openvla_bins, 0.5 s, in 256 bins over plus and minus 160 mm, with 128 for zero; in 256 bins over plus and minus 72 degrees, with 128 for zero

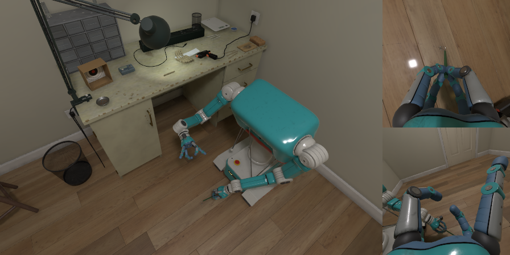R 15 167 1147, 39 81 -44, -53 59 61, 24, tips 0 -19 112, 93 0 111, 0 19 111, -96 0 108. L 165 488 1450, -60 50 62, -72 -68 -15, 2, tips 0 7 122, 8 0 123, 0 -8 122, -7 0 122. Camera 1540, 1 -64 -77

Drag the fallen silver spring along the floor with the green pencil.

128 128 128 128 128 128 49 128 128 128 128 128 128 128 128 128 128 128 128 134 105 146 137 134 130 1 128 128 128 128 128 128 128 128 128 128 128 128
